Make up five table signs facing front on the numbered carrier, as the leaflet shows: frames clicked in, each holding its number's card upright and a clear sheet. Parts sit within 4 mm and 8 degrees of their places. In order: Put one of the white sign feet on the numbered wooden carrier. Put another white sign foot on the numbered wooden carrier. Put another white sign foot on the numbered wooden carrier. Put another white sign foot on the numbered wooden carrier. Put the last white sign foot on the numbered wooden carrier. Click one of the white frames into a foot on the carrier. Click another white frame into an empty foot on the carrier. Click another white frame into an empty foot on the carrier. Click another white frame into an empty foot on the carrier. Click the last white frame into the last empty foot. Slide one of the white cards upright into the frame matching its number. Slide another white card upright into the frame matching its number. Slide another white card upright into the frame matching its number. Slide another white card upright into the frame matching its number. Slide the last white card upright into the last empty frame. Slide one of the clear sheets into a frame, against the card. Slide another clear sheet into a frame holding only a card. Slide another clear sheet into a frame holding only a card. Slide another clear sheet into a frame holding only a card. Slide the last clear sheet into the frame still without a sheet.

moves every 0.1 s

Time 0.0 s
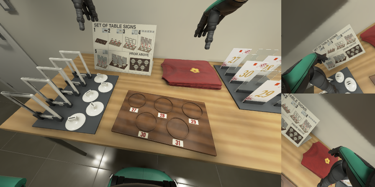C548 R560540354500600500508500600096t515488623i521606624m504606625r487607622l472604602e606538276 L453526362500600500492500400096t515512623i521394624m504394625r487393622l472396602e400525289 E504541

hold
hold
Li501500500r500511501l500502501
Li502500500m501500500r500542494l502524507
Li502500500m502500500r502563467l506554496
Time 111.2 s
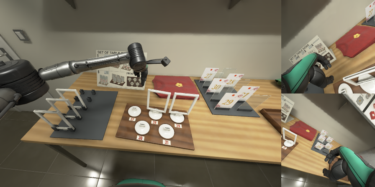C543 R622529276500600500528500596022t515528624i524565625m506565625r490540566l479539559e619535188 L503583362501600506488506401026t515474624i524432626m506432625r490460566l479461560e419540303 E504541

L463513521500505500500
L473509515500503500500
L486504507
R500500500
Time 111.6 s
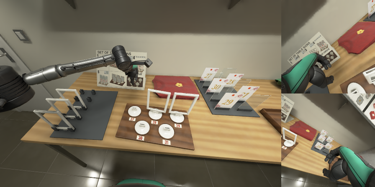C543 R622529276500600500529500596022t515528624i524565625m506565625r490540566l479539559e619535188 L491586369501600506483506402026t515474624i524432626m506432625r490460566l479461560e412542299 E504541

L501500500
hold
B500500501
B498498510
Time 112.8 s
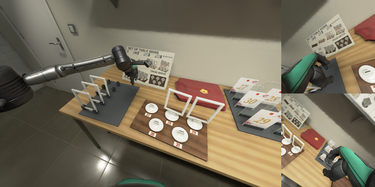C543 R622529276500600500528500596022t515528624i524565625m506565625r490540566l479539559e618535188 L492586369501600506483507402026t515474624i524432626m506432625r490460566l479461560e411542299 E504541

B496495528
hold
hold
hold
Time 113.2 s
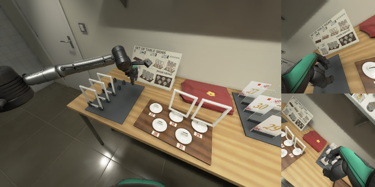C543 R622529276500600500529500596022t515528624i524565625m506565625r490540566l479539559e618535188 L492587369501600506483507402026t515474624i524432626m506432625r490460566l479461560e411542299 E504541

hold
hold
hold
hold
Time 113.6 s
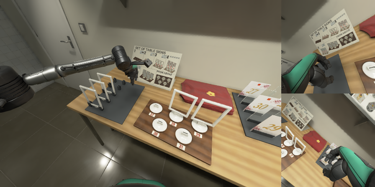C543 R622529276500600500529500596022t515528624i524565625m506565625r490540566l479539559e618535188 L492586369501600506483507402026t515474624i524432626m506432625r490460566l479461560e411542299 E504541

hold
L488500506500501500500
L476499512500503500500
L463499519500504500500
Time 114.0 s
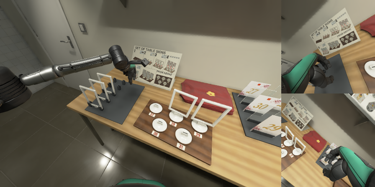C543 R622529276500600500529500596022t515528624i524565625m506565625r490540566l479539559e618535188 L487586371501600506481506402026t515474624i524432626m506432625r490460566l479461560e409542298 E504541

L457499522500505500500
L453499525500506500500
L453499525500506500500
L453498525500506500500e488495492
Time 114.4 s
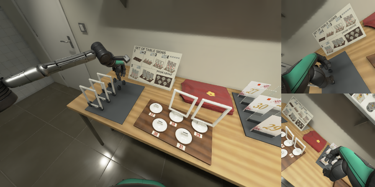C543 R622529276500600500529500596022t515528624i524565625m506565625r490540566l479539559e619536188 L470586381502600506474506404026t515474624i524432626m506432625r490460566l479461560e402543293 E504541

L453498524500505500500
L453498525500505500500
L453499524500505500500
L455499523500506500500
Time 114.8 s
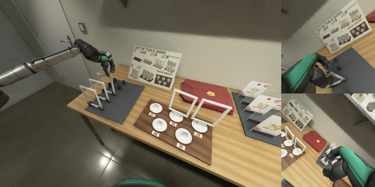C543 R622529276500600500529500596022t515528624i524565625m506565625r490540566l479539559e619535188 L451585391502600505467506406026t515474624i524432626m506432625r490460566l479461560e400542292 E504541

L459499521500506500500
L469499516500505500500
L480499511
L491500505
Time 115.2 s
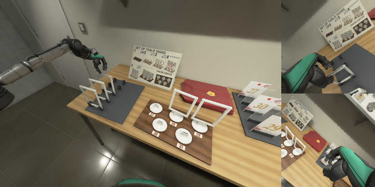C543 R622529276500600500529500596022t515528624i524565625m506565625r490540566l479539559e619535188 L438585398503600505461506408026t515474624i524432626m506432625r490460566l479461560e402542293 E504541

L497500502
hold
hold
hold
L502510501500499500500
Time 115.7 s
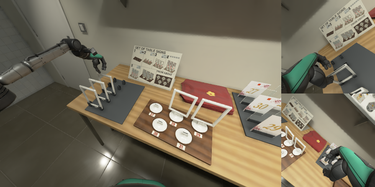C543 R622529276500600500529500596022t515528624i524565625m506565625r490540566l479539559e619535188 L437585398503600505461506408026t515474624i524432626m506432625r490460566l479461560e402542293 E504541

L505520503t500497500i500503500m500503500
L505525502t500495500i500505500m500505500
L502520502501500501500i500505500m500505500
L500513500t500496500i500506500m500505500
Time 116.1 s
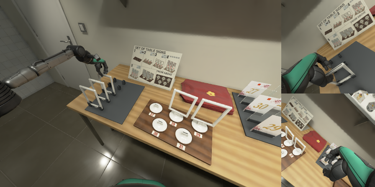C543 R622529276500600500529500596022t515528624i524565625m506565625r490540566l479539559e619535188 L438593399502600505461506408018t515470624i524437626m506437625r490460566l479461560e403546294 E504541

Lt500496500i500506500m500505500
Lt500496500i500506500m500505500
Lt500496500i500506500m500506500
Lt500496500i500506500m500506500
